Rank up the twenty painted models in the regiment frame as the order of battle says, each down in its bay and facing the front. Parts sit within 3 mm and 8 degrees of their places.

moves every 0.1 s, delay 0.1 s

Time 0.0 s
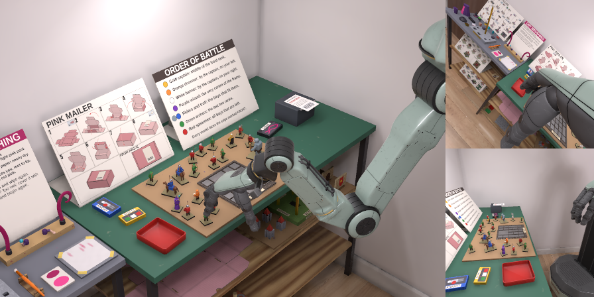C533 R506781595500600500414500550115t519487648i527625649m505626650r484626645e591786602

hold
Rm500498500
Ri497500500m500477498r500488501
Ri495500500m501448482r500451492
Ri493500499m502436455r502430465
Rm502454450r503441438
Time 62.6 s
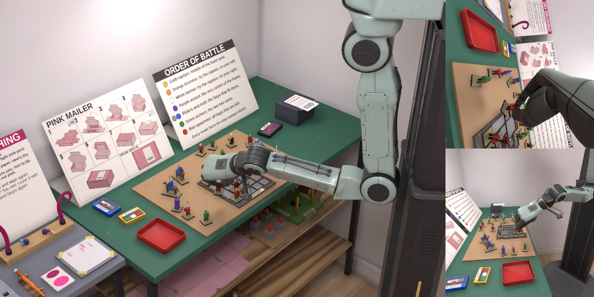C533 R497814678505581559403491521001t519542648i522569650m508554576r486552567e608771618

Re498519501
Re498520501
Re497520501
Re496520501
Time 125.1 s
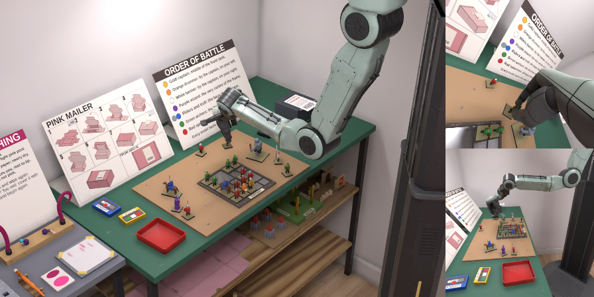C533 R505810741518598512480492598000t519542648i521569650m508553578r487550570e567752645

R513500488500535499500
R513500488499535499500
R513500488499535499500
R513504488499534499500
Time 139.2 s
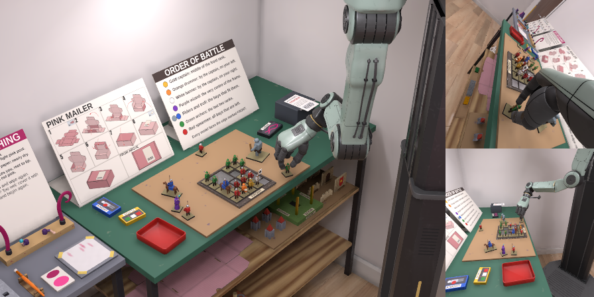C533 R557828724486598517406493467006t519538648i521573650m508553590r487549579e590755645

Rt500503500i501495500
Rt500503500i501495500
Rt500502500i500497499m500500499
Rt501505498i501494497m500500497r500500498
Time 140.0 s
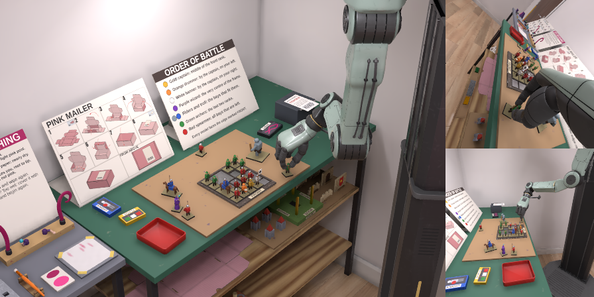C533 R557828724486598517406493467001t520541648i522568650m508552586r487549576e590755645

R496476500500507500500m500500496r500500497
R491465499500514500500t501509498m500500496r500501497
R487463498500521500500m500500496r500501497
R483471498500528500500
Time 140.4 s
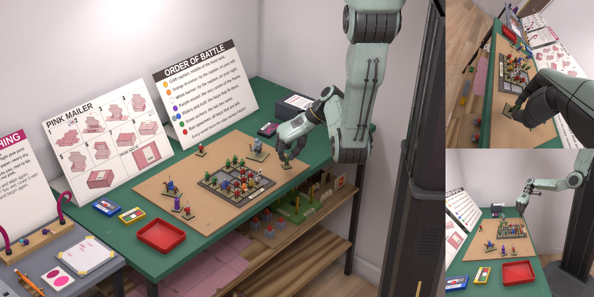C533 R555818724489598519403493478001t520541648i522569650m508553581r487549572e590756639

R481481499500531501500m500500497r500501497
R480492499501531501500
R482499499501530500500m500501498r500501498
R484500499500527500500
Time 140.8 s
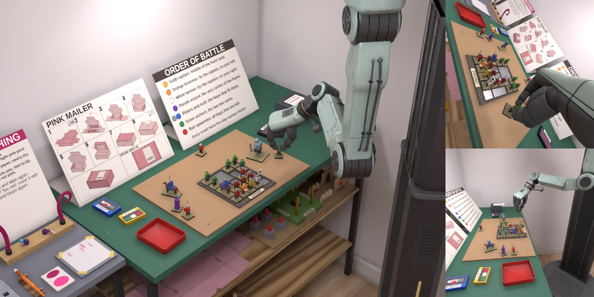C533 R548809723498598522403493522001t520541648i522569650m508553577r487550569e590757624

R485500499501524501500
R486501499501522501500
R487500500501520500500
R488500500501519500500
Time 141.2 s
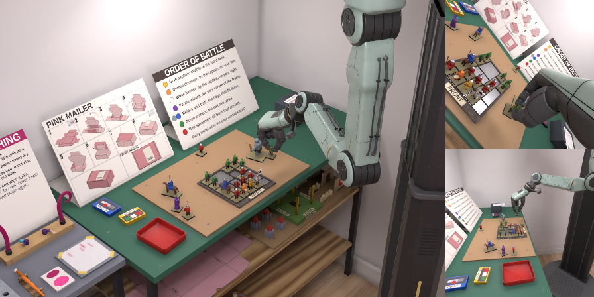C533 R541809723506598521418493557001t520541648i522569650m508554576r487551568e592757616

R488500500501519500500
R488500499500520500500
R488500500500520501500
R488500500501519501500
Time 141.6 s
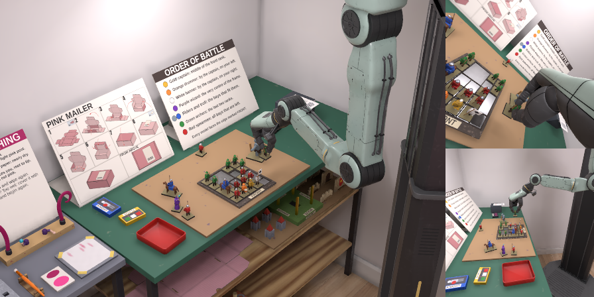C533 R537809723513598518438493578001t520541648i522569650m508554576r487551568e593757617

R487500500500520500500
R487500500500522500500
R486499501500524500500
R484500500500526500500
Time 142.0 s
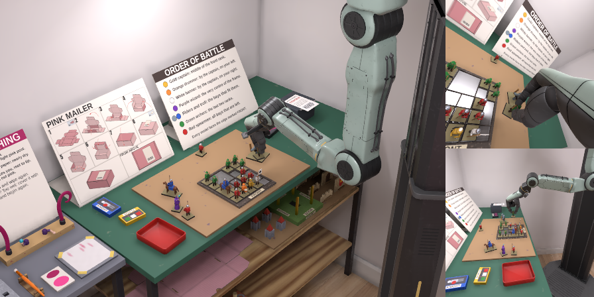C533 R531810723517598514466493594001t520541648i522569650m508554576r487551568e591757622

R482500501500529500500
R482499501500531500500
R481499501500533500500
R481500501499533500500
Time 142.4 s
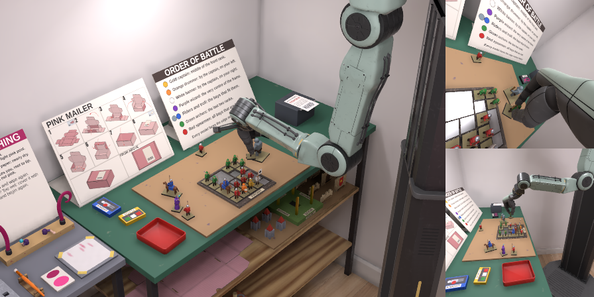C533 R524809723521598506508492599001t520541648i522569650m508554576r487551568e579756633

R481501501499532500500
R483506501499530500500
R485512501499526500500
R488516501499522500500
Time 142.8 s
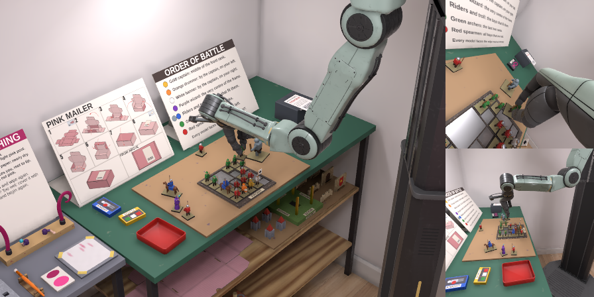C533 R516811723521598496554492584001t520541648i522569650m508554576r487551568e560750646

R491521500499516500500
R494525500500511500500
R497522500500507500500
R499515500
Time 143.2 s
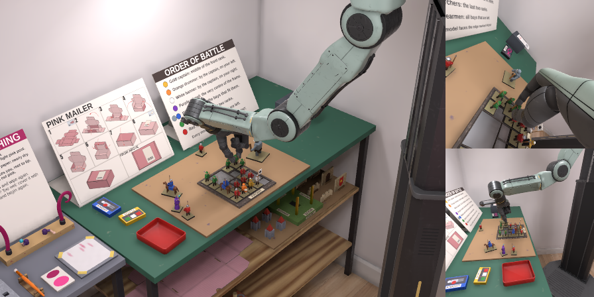C533 R512820723520598490574492567001t520541648i522569650m508554576r487551568e547742655

R500508499
hold
hold
hold
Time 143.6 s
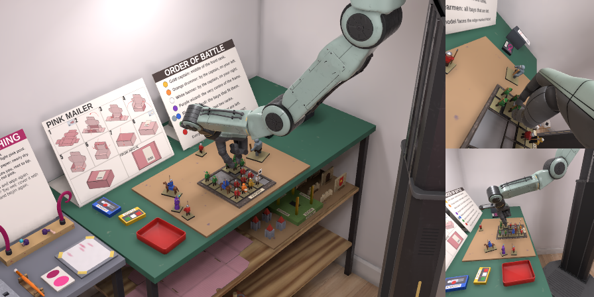C533 R511824723519598489576492565001t520541648i522569650m508554576r487551568e544740657

R500503501500499500500
R500505501
R500506501
R500506500
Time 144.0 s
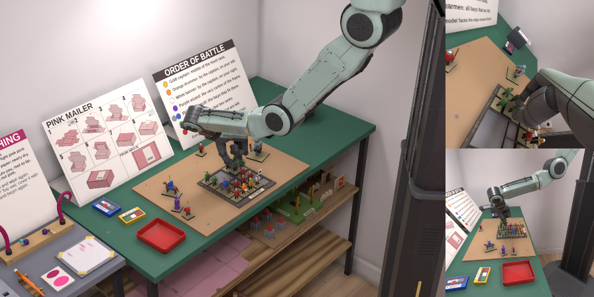C533 R512825723520597489575492566001t520541648i522569650m508554576r487551568e544740658

hold
R500501500
hold
hold
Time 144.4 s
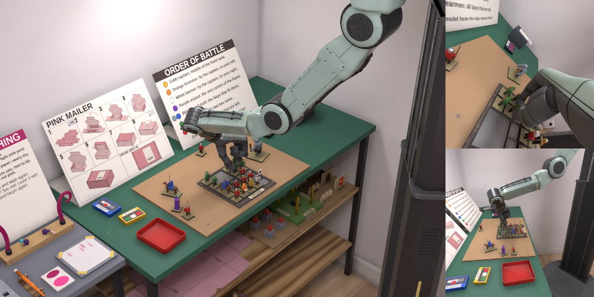C533 R511827723519598489575492566001t519541648i522569650m508554576r487551568e543739658

R500500500500499500500t501507498i501494498r500501499
Rt500502499i500498499r500501500
Rt500499500i500501500r500499500
Rr500499501
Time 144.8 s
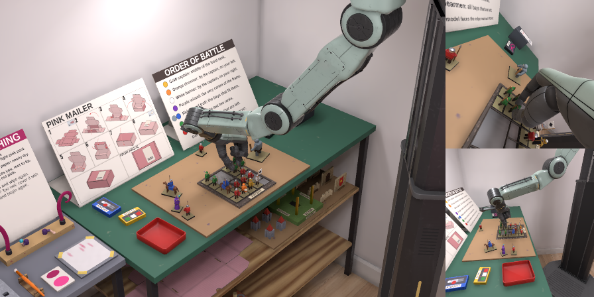C533 R511827723519598490574492566002t519541648i521570650m508554576r487552568e544739658

Rt500499500
Rt500499500i500501500
R500498500t500499500
R500491500t500497500i499504500
R499483499i499503500
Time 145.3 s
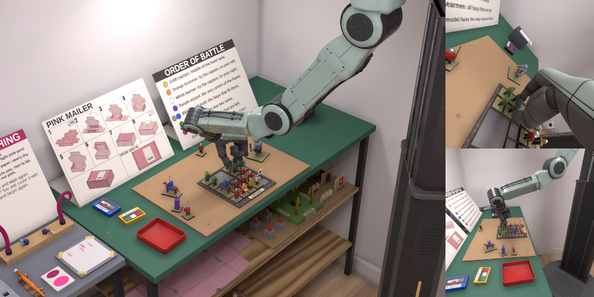C533 R511826723520598490574492566005t519539648i522571650m508554576r487551568e544739658

R496475493501500501500i499503500m500501504r500499504
R492470486502500502500i500502500m500500506r500499506
R485479473503501503500m500496507r500499507
R479490463505502505500i500501500m499499507r500499506
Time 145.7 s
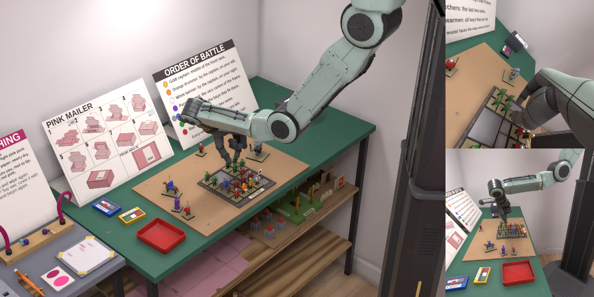C533 R509815719517598492575493566009t519537648i521575650m508554581r487550573e548743653

R475497457506501506500m499501504r500499505
R474500455506501506500m500502504
R474501455506502506500r500500502
R474501455506502506500m500500502
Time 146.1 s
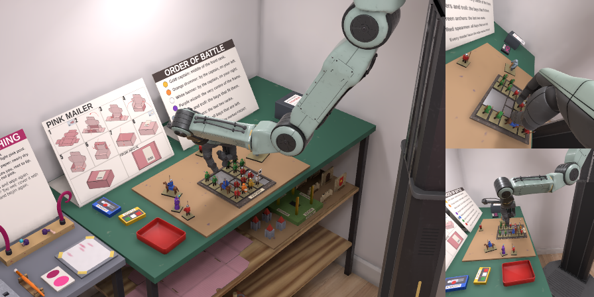C533 R497814701508600501577493564009t519536648i521576650m508553587r487548579e549747643

R474501455506501506500m500500502
R473501455505501507500m500499502
R473500454505501507500
R474501455506501506500
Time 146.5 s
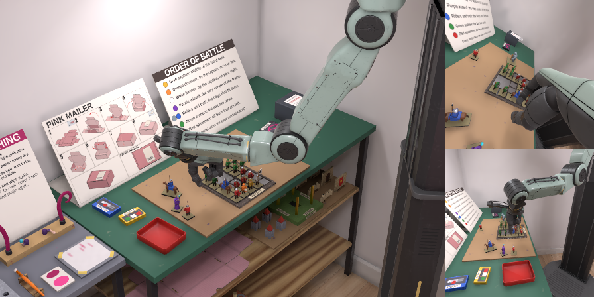C533 R485814681499599511579494562009t519536648i521576650m508553589r487549580e547747634

R477505461505501505500
R481509470503501505500
R489511482502501503500
R496511492
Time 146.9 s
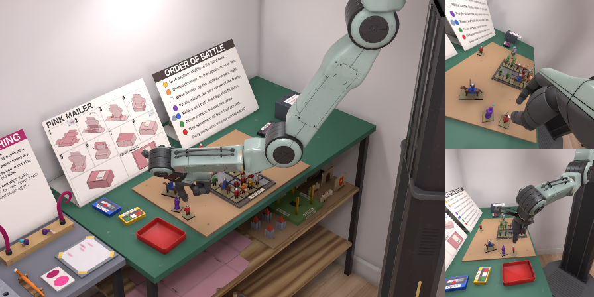C533 R475817666492598519580495560009t519536648i521576650m508552590r487549580e542745627

R499507498499500501500
hold
hold
hold
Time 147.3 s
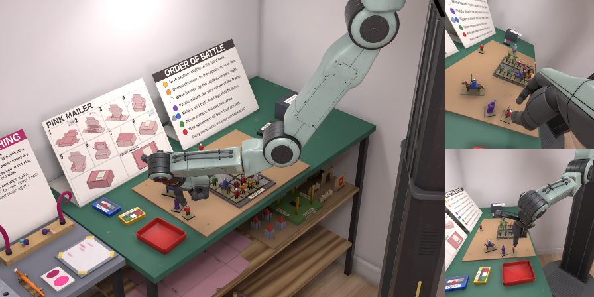C533 R475819665491598519580496560009t519536648i521576650m508552590r487549580e541744627

R499506501
R498512502
R497516503
R497516503
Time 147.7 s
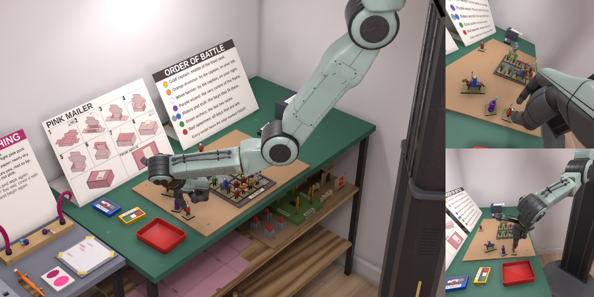C533 R474823666491598519580496560009t519536648i521576650m508552590r487549580e539744627

R498513503
R499509502
R499504501
R500501500
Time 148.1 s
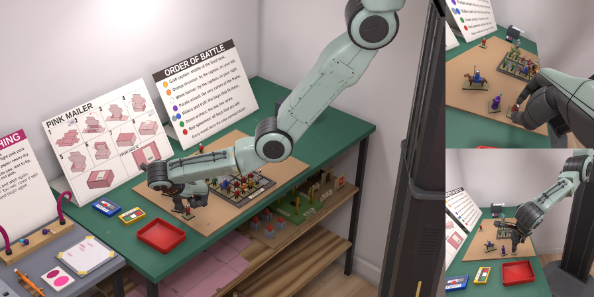C533 R473828667491598519580496560009t519536648i521576650m508552590r487549580e535741628

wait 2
Rt500502500i500497500
Rt500504500i500496500
Ri500496500
Rt500504500i500495500
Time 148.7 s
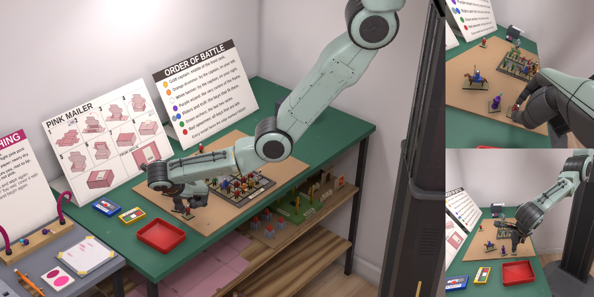C533 R473828667491598519580496560005t519539648i521573650m508552590r487549580e535741628

Rt500503500i500495500
Rt500503500i500495500
Rt500502499i500497499m500500499
Rt501506498i501494497m500500497r500500498
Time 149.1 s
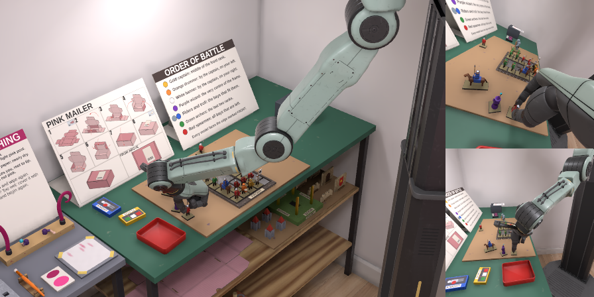C533 R473828667491598519580496560001t519541649i521570651m508552590r487549580e535741628

Rt501509497i501491496m500499496r500500496
Rm500500496
R500496500500499500500m500500496r500500496
R501487501500498500500i501492498m500500496r500500497
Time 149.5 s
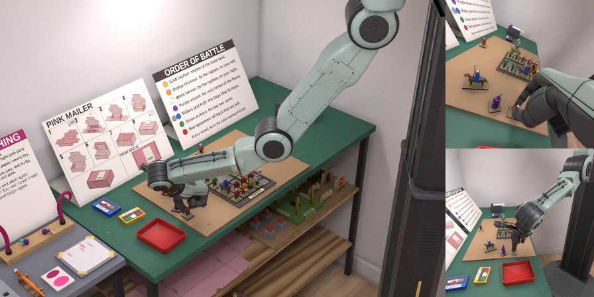C533 R473828667491598519580496560000t519542648i522569650m508552585r487549576e535741628

R504480503500495500500t501509498m500500496r500500497
R506477505500491500500m500500496r500501497
R509476506500489500500
R510475507501488500500i501491497m500500496r500501497
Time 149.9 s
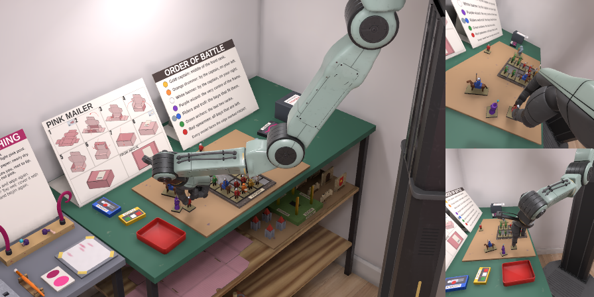C533 R475819668489598518574496568000t519542648i521570650m508552580r487549572e543746627

R511477508501485500500
R514479510500481500500m500501497r500501497
R516479512500478500500
R519484514501474500500
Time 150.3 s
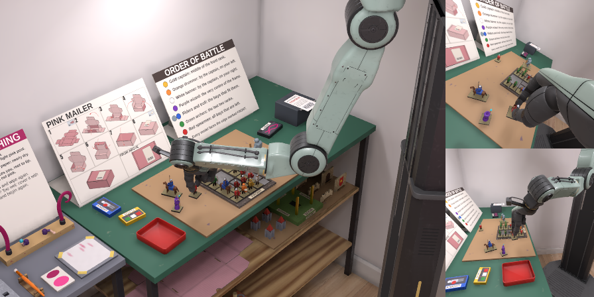C533 R480809672485598514554496584000t519542648i521569650m508553577r487551568e559752627

R522492517501469500500
R523498518501467500500
R522500517501468501500
R520500515500471501500
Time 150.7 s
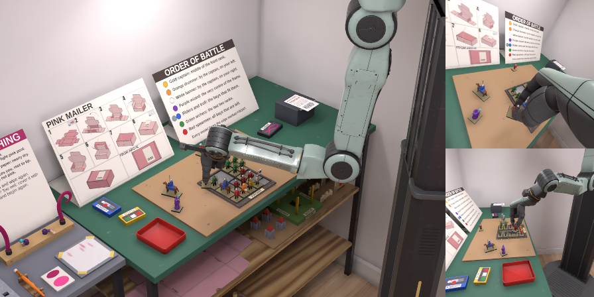C533 R490806679481598506511496599001t519542648i521569650m508553576r487551568e582757625

R518500514501474501500
R516500513501477501500
R515500511500479501500
R513500510500480500500
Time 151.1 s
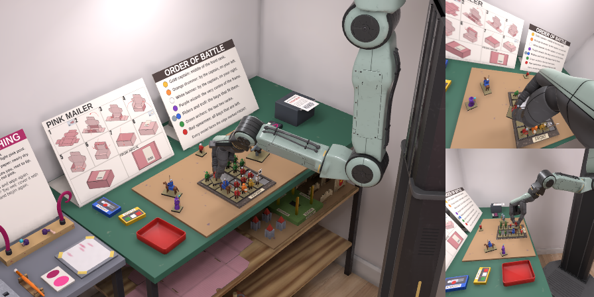C533 R497806684479598498473496596001t519542648i521569650m508553576r487551568e598757620

R512501510501481500500
R512500511501482501500
R513500510500482500500
R512500510500482500500
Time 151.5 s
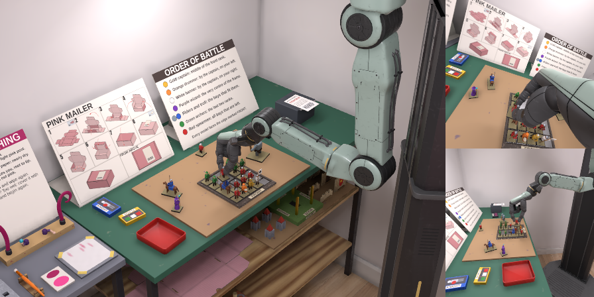C533 R503806688480598492446496584001t519542648i521569650m508553576r487551568e600756615

R512500510500482500500
R512500510500482500500
R512500511500480500500
R513500512501479500500
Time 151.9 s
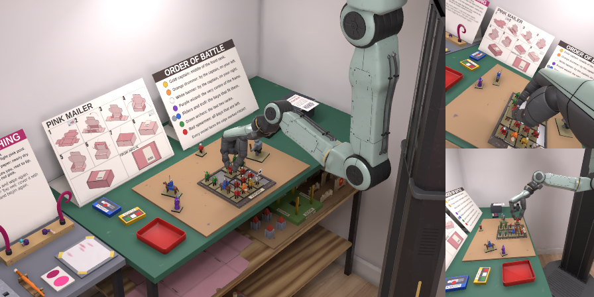C533 R508806692483598487425496566001t519542648i521569650m508553576r487551568e597756615

R514500512500478500500
R516500513500474499500
R518500515500470499500
R520500517500468500500
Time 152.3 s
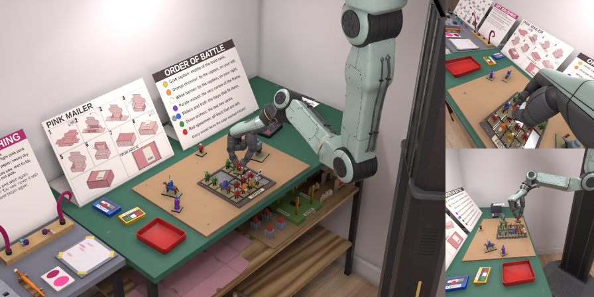C533 R515806698489598483406495534001t519542648i521569650m508553576r487551568e590757623

R521500518500467500500
R521500517500466499500
R521499517499466498500
R521499516499466498500
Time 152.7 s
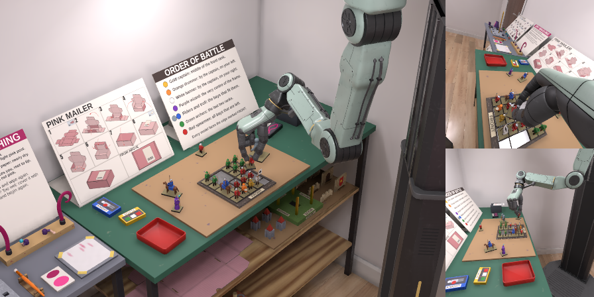C533 R525806705498598480401494484001t519542648i521569650m508553576r487551568e583755642

R520500516500466499500
R516502513500472499500
R513505509500479498500
R507515505500487498500
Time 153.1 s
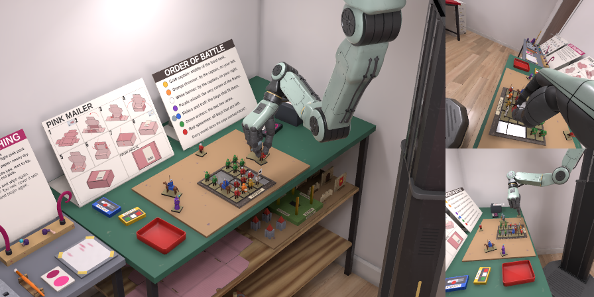C533 R534806711507598481418495443001t519542648i521569650m508553576r487551568e578749661

R502525502
R500531500
R500533499
R500526500
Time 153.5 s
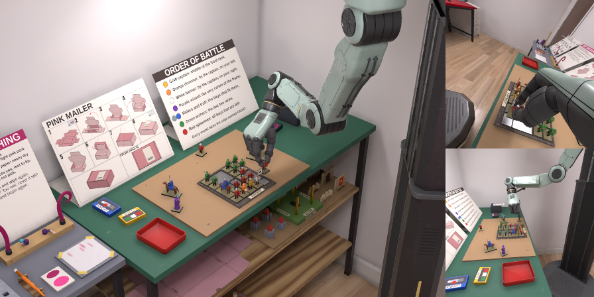C533 R535818712510598481423495436001t519542648i521569650m508553576r487551568e576747666

R500516500
R501508500
hold
hold
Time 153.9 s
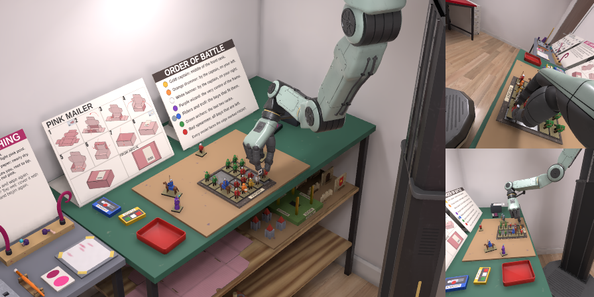C533 R535824712510598481423495436001t519542648i521569650m508553576r487551568e575746668

hold
R500503500500499500500
R500505500
R500506500
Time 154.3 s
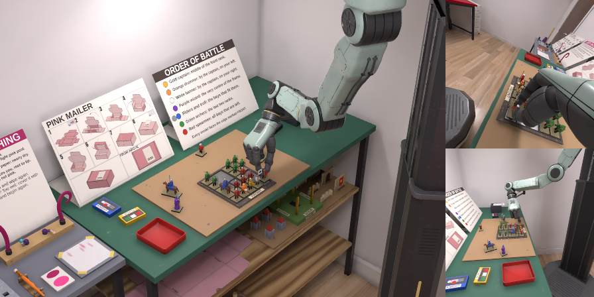C533 R535825712510598481423496436001t519542648i521569650m508553576r487551568e575745668

R500506501
hold
hold
hold
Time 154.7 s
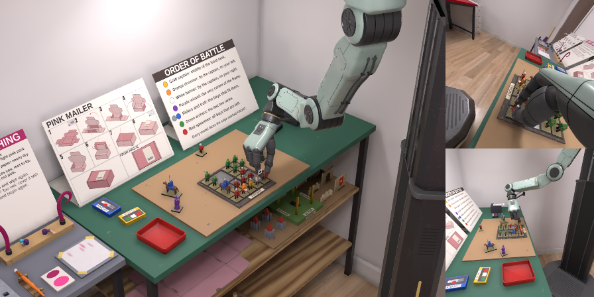C533 R535827712510598481423496436000t519542648i521569650m508553576r487551568e575745670

Rt502507498i501494498r500501500
R500500500500499500500t500502499i500498499
Rt500499500i500501500r500499500
Rr500499500
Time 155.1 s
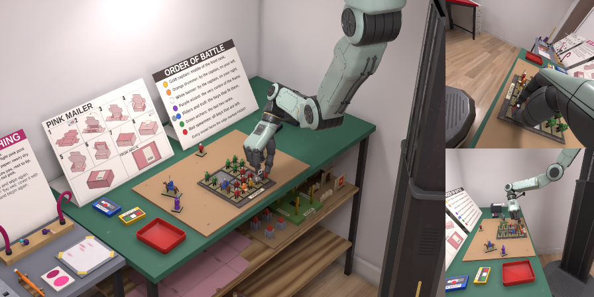C533 R535827712510598482424496435001t519541648i521570650m508553576r487552568e575745670

Rt500499500
Rt500499500i500501500
Rt500497500i500503500
R500499500t500499500i499502500
R500492500t500496500i499506500m500500501r500500501
R500483500t500493500i499508500m500501505r500499506
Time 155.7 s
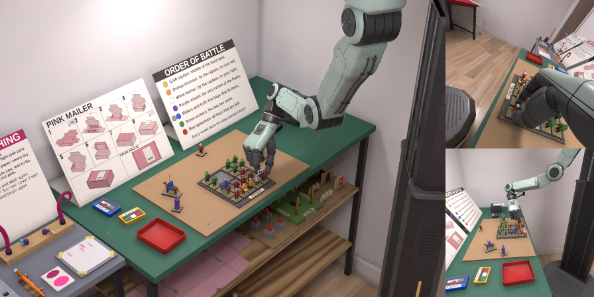C533 R535827712510598482424496435006t519538648i521573650m508553576r487551568e575745670

R500475502501502501500t500490500i499509500m500499505r500497507
R500472506501506501500t500493500m500499509r500498508
R501480514503514502500m500500505r500499506
R500491522505521504500m499501504
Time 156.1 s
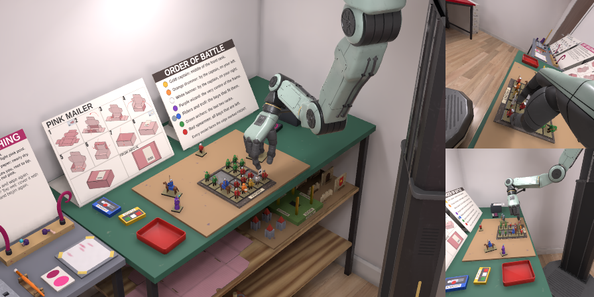C533 R535817714508598483421496438019t519530648i520582650m508553582r487548575e577747666

R500498527506526505500m499500503
R499500529508529505500m500500503r500500501
R499500529509530504500
R498500529510530502500m500500502
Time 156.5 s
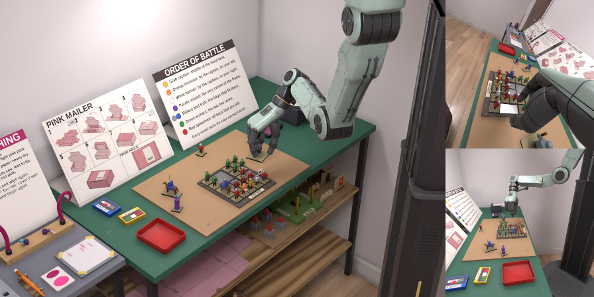C533 R535815725497600491404494471020t519529648i520584650m508553587r487548579e582750661

R498500529511530501500
R497501529511530500500
R497500529511530499500
R496500529510529499500
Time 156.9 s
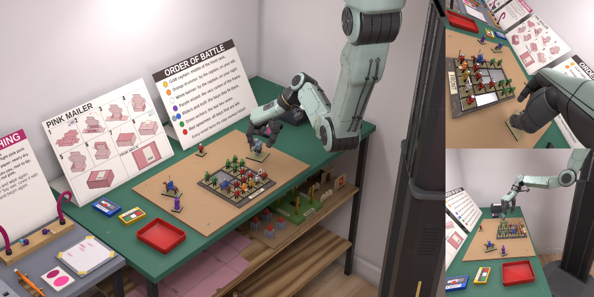C533 R534815739495600507401494515020t519529648i520584650m508552589r487548579e584753651

R496500526509526498500
R496501520508521498500
R497501513506513498500
R499501506
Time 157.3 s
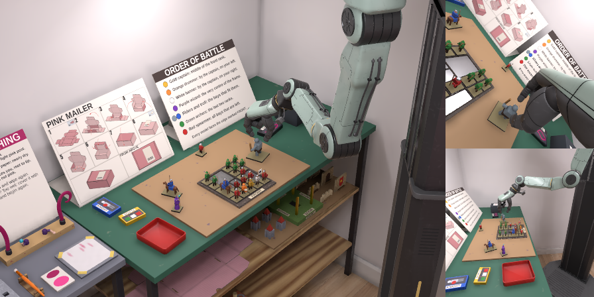C533 R533815750503598519414493551020t519529648i520584650m508552589r487548579e583754646

R500501502
R500501500501501500500
hold
hold
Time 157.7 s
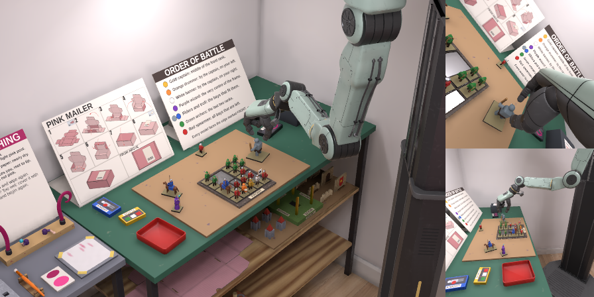C533 R533815752505598521417492555020t519529648i520584650m508552589r487548579e583754645

R500506500
R500514500
R500518500
R499518500
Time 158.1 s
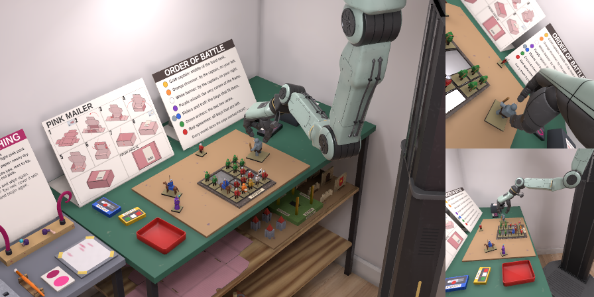C533 R533818752505598522417492555020t519529648i520584650m508552589r487548579e583754645

R499515500
R500510500
hold
R500501500
